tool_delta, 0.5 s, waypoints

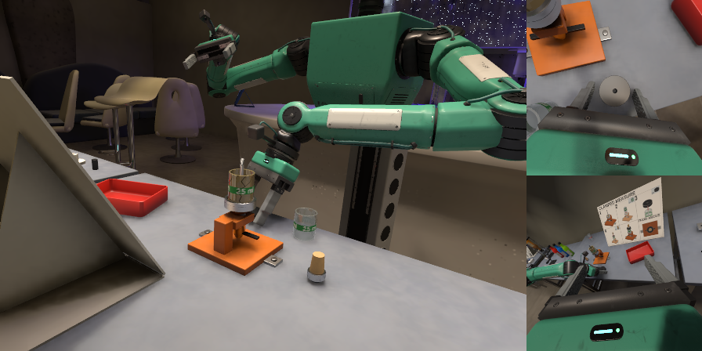R -159 -49 940, -14 36 -92, -93 28 24, 110. L -11 259 622, -42 87 -26, -52 0 85, 72. Camera 275, 2 28 96, 100 -6 0

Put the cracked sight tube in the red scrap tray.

R500500500500500500500 L510500483500500500500
